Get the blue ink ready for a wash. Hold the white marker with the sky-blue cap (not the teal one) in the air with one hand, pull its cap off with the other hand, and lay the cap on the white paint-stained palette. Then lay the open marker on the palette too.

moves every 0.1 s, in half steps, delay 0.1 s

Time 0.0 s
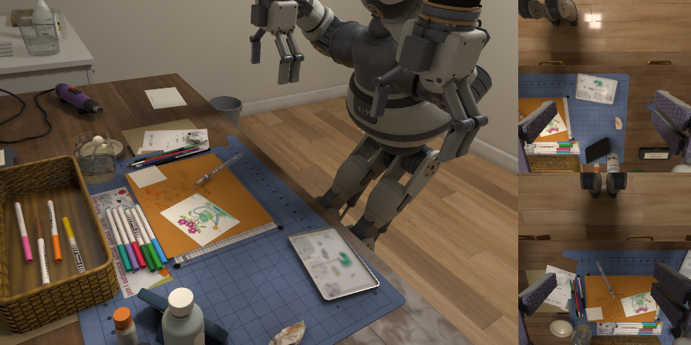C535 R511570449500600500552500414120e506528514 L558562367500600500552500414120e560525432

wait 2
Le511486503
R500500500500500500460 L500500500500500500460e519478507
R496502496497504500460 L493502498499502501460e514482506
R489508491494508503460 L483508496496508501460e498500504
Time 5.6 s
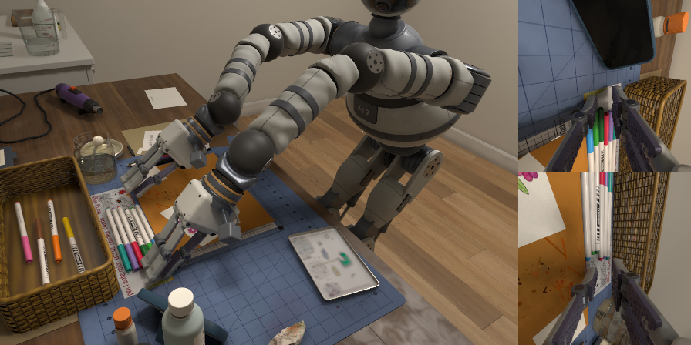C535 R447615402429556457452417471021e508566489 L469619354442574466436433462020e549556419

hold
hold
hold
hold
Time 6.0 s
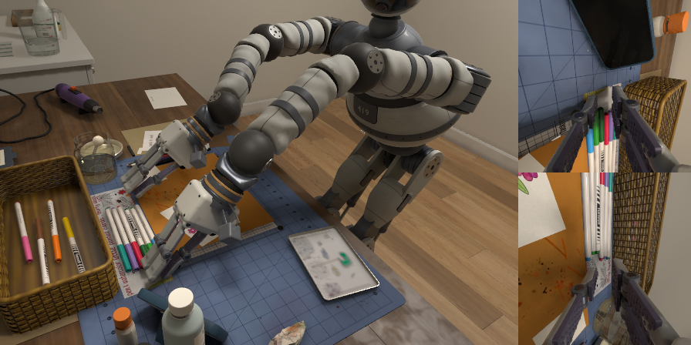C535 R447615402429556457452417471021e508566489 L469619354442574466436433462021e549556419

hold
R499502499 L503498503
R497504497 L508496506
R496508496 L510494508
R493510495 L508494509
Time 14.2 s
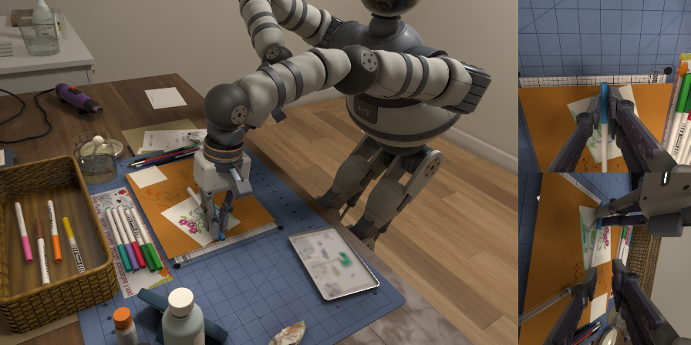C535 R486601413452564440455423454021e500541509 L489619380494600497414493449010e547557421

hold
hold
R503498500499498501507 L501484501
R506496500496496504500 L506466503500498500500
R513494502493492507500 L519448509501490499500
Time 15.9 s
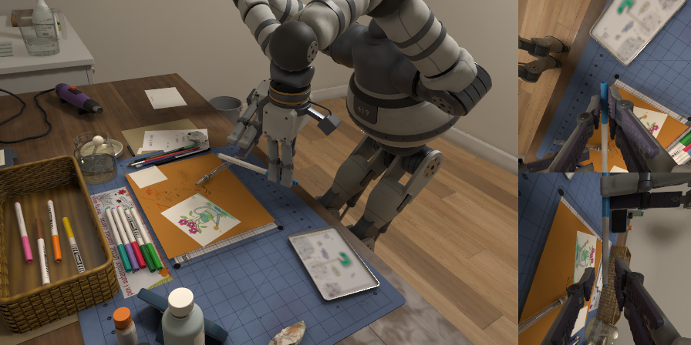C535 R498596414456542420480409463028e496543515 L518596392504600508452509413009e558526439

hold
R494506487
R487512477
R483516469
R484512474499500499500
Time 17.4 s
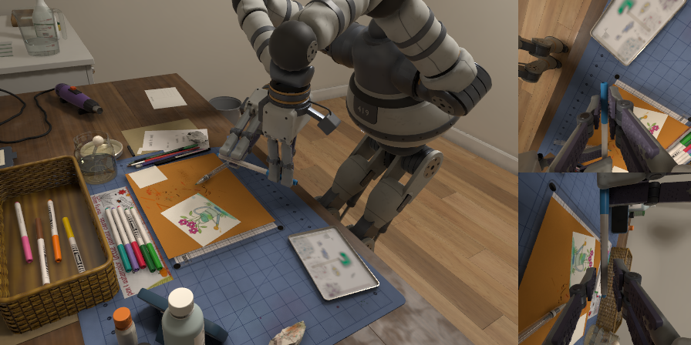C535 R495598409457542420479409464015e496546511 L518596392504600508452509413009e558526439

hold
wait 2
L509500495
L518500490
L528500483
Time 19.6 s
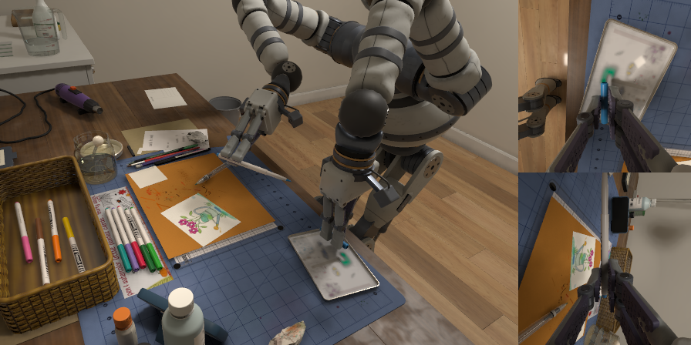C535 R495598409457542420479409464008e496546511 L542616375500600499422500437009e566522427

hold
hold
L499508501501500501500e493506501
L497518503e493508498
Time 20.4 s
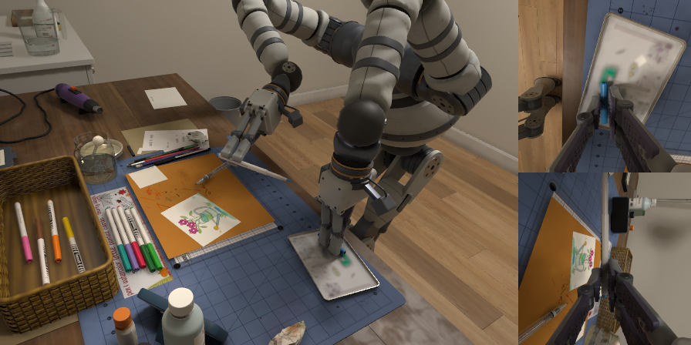C535 R495599409457542420479409464008e496546511 L542619375500600500422500437009e564523426

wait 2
L501500501500500500510
L500500500500500500506
L500500500
hold
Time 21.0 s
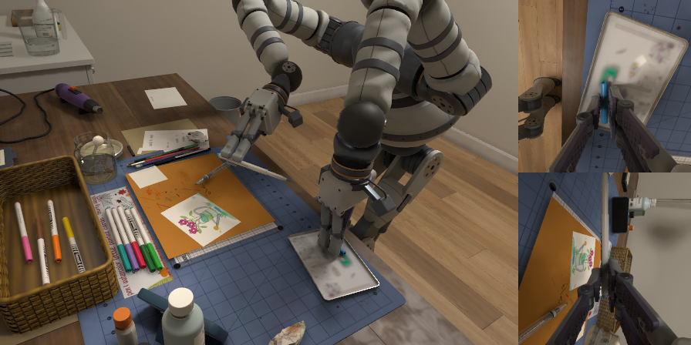C535 R495598409457542420479409464008e496546511 L542620375500600500422500437017e564523426

hold
hold
hold
hold
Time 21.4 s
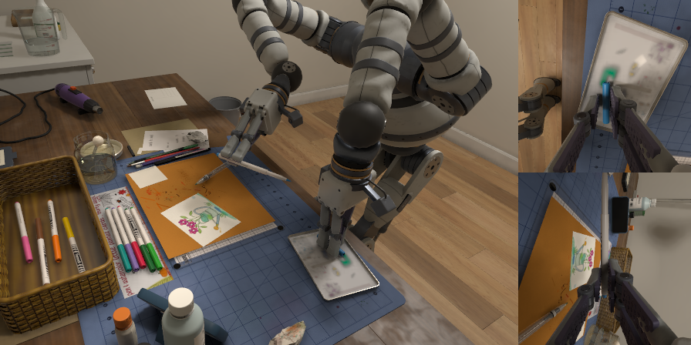C535 R495598409457542420479409464008e496546511 L542620375500600500422500437016e564523426

L500484500
L499466501
L493440504500498500500
L485422511501494499500
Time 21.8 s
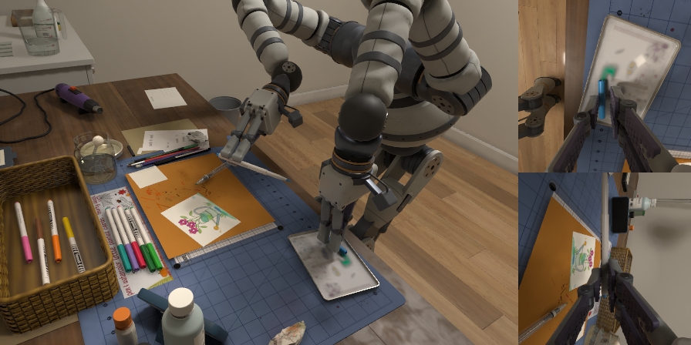C535 R495598409457542420479409464008e496546511 L542616375500600500422500437016e565522427

L465414521503486497500e498488540
L446418536504480496500e485500543
L430424545506474495500e475512538
L424426547506470495500
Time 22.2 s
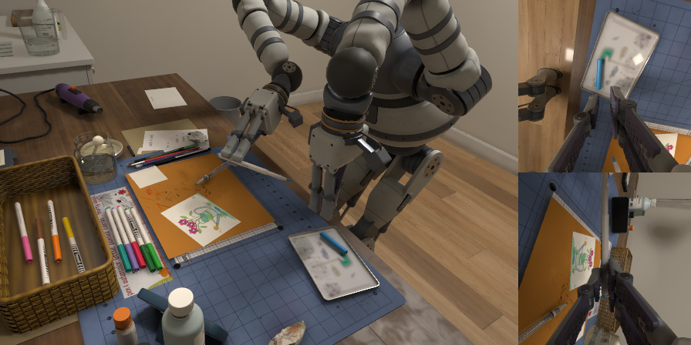C535 R495598409457542420479409464008e496546511 L534600380501600501429502430016e565519433

L424430547506470495500
L423434549506472495500
L422446551506474497500
L424464550506478497500
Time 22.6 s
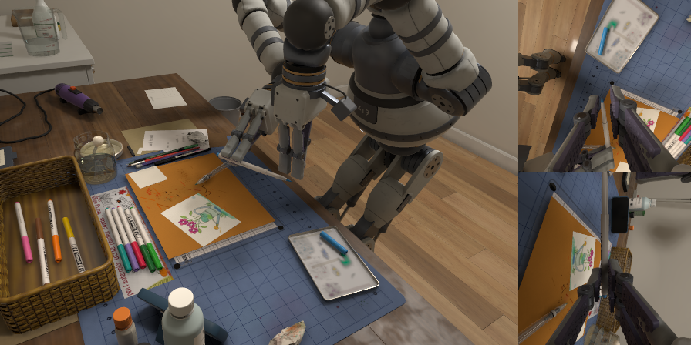C535 R495598409456542420479409464008e496546511 L520587389504600505443506418016e561523438

L431494543504484499500
L442520537
L456532529503496500500
L468528521
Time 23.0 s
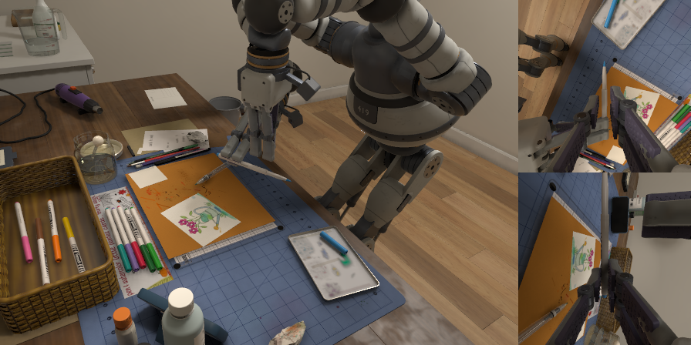C535 R495599409457542420479409464008e496546511 L508586396505600507451509413016e556528437

L482518510
L493508504
hold
hold
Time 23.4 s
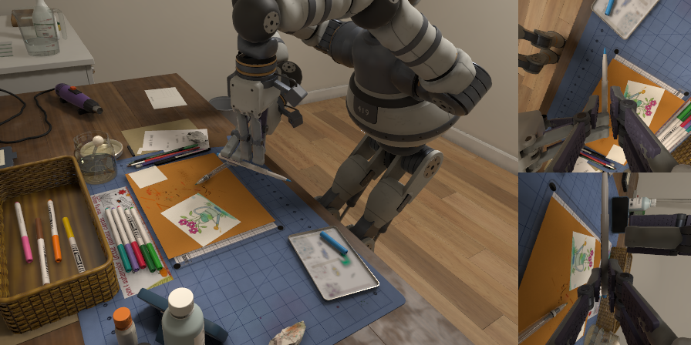C535 R495598409457542420479409464008e496546511 L505589398505600508452509413016e554531437

hold
L500516500499500501506
L501530501e503494500
L503540503e506492495
L501534501500502500500e508492490
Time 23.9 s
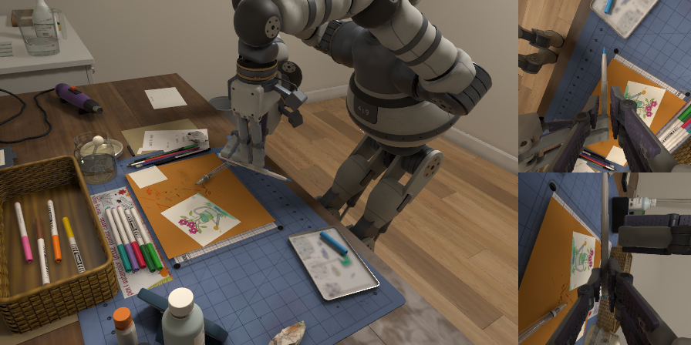C535 R495598409457542420479409464008e496546511 L505592399504600507452508413016e554531437

L501522501e505496493
hold
hold
hold
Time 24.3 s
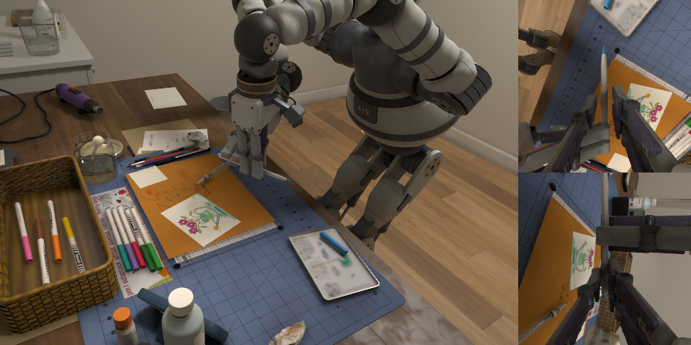C535 R495599409457542420479409464008e496546511 L505596399505600507451509413022e555530436

hold
hold
hold
L500500500500500500485
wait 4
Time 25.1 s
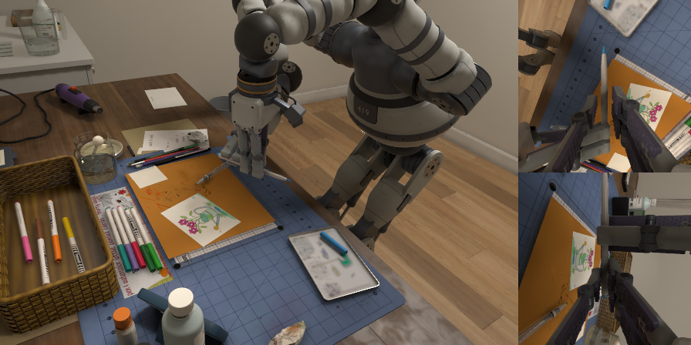C535 R495598409457542420479409464008e496546511 L505596399505600507451508413014e555530436

hold
hold
hold
R500500500500500500517
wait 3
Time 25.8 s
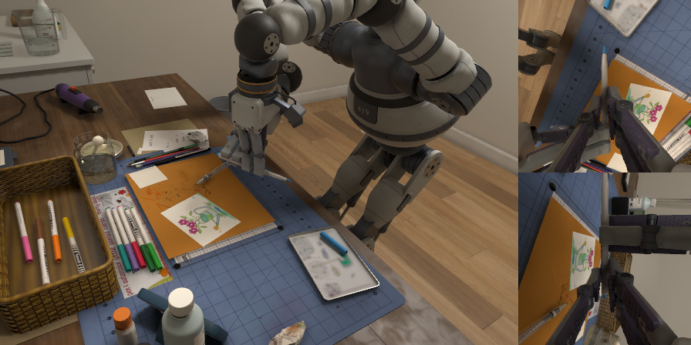C535 R495598409457542420479409464016e496546511 L505596399505600507451508413009e555530436

hold
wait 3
R507494510 L508504488
R513488523 L518506475
R523478544 L535510458
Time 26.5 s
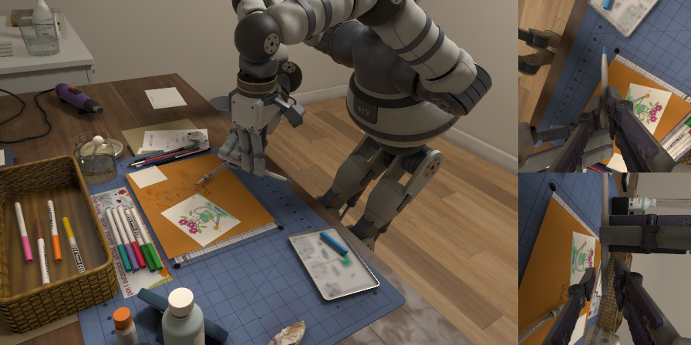C535 R495598409457542420479409464026e496546511 L505596398505600507451508413009e556530436

R531470555 L546514447
R535466565 L564522437496504501500
R537466564 L576526429494508503500
R530474551 L584528426493510504500
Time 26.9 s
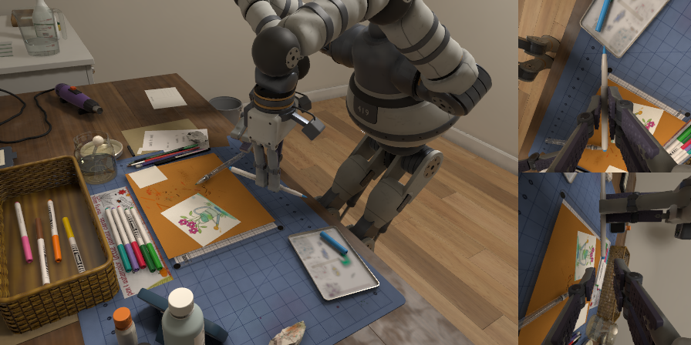C535 R500593419457541420479409464026e496540518 L514599389504600507450508414009e559527431

R521482535 L587530424493510504500e533478468
R509492519 L587530424493510504500e531484466
L586532425494510503500e530490459
L574538436494508503500
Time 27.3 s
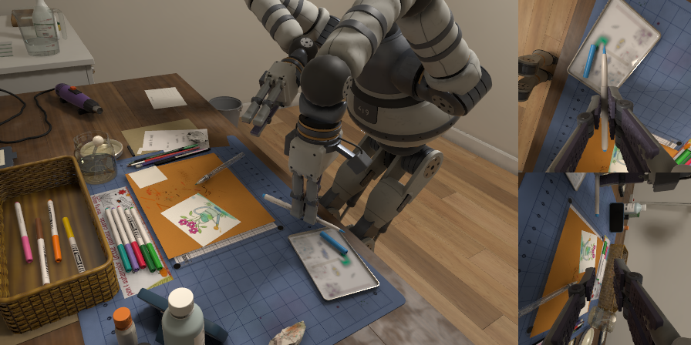C535 R505589426457541420479409464026e496536523 L530605375502600503445503417009e565523425

L558544448494506503500
L534546469496504501500
L515540487
L501526499
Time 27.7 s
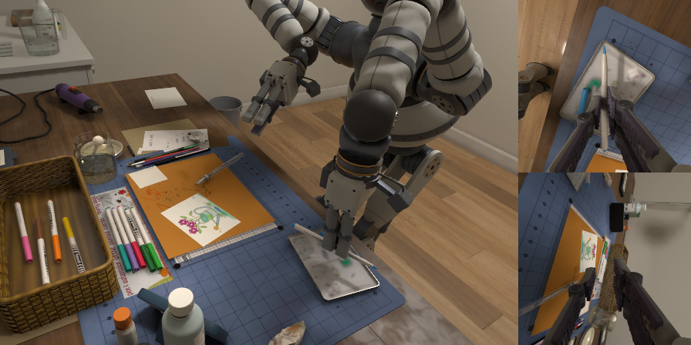C535 R505589427457542420479409464026e496536524 L542613365500600500441500419009e570523417

hold
hold
hold
R500500500 L499508499
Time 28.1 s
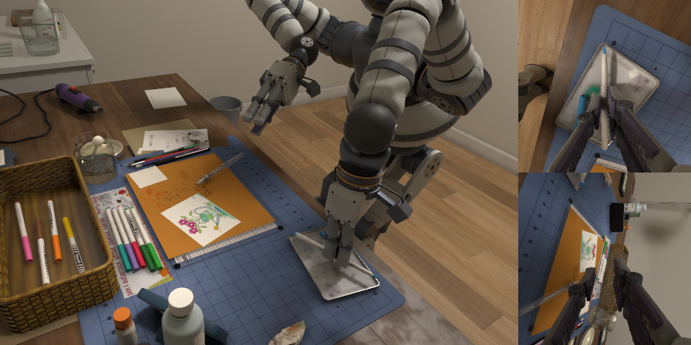C535 R505589427457542420479409464026e496536524 L542616365500600500441500420009e569524416

L499516499
L499520499
L500516500
L500510500
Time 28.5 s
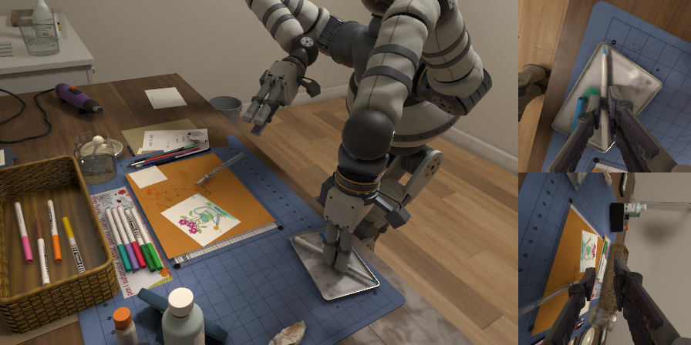C535 R505589427457542420479409464026e496536524 L542618364500600500441500419009e568525415

hold
hold
L499500501500500500506
hold
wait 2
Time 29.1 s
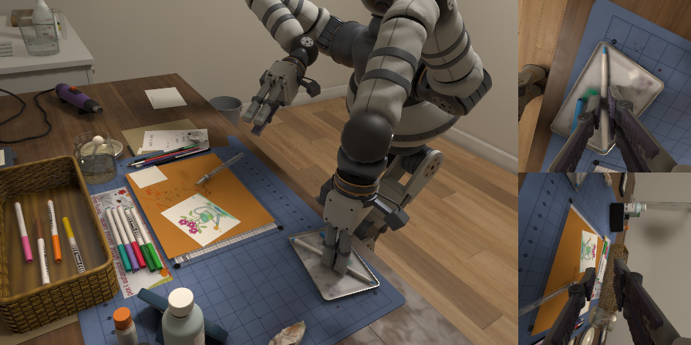C535 R505589427457542420479409464026e496536523 L542620364500600500441500419009e568526415

hold
hold
L501484499500502500511
L503466497
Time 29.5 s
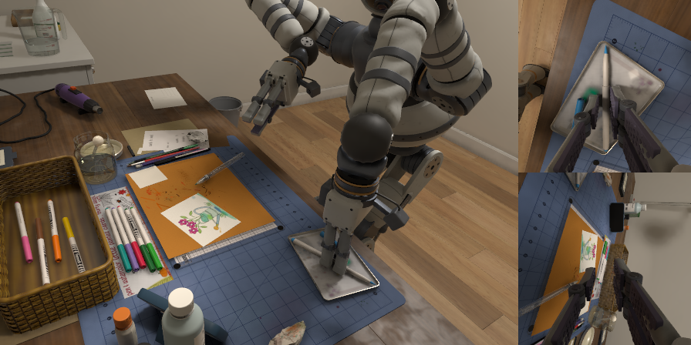C535 R505589427457542420479409464026e496536524 L542620365500600500441500419015e568526415

L510440493
L520424487501500499500
L535412476e529472506
L544414471e522478507
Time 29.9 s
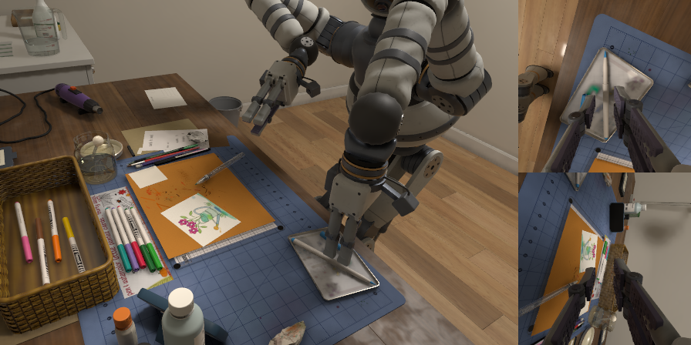C535 R505589427457542420479409464026e496536523 L543610363500600500440500420026e571522417

L541430474e511486509
L529452482e500494508
L515476489e496500504
L504492496500500500500e497502503
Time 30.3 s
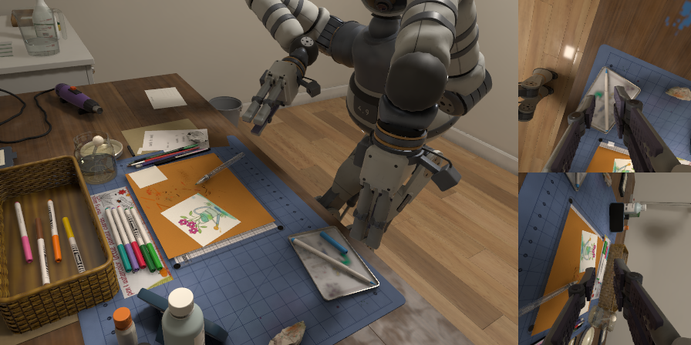C535 R505589427457542420479409464026e496536524 L551596359500600500440500420026e575518418

hold
hold
hold
hold
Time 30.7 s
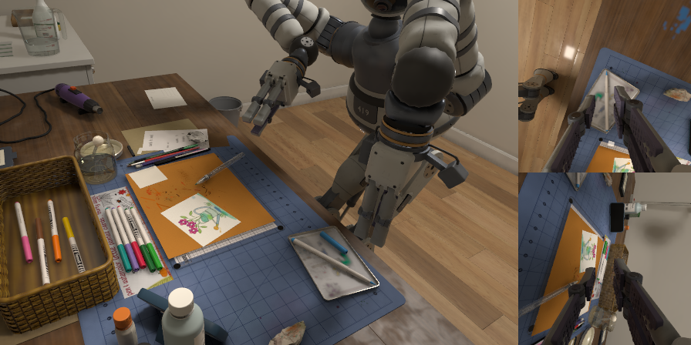C535 R505589427457542420479409464026e496536524 L551595358500600500440500420026e574518419

hold
hold
hold
hold
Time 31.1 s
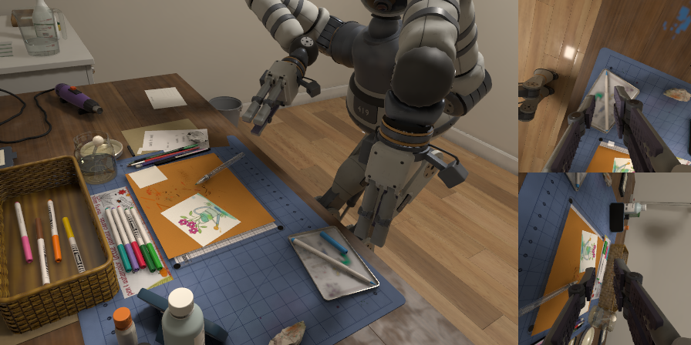C535 R505589427457542420479409464026e496536524 L551595358500600500440500420026e574518419

hold
hold
hold
hold
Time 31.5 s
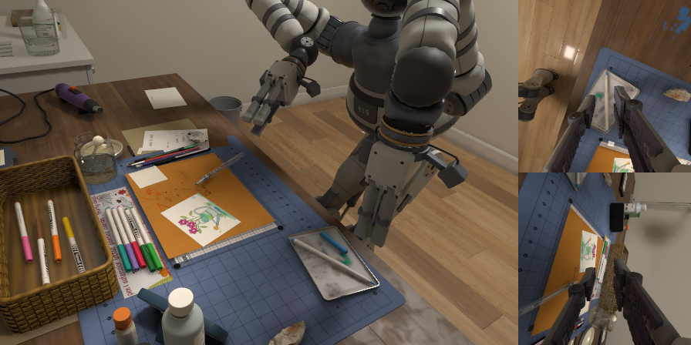C535 R505589427457542420479409464026e496536524 L551595358500600500440500420026e574518419

done
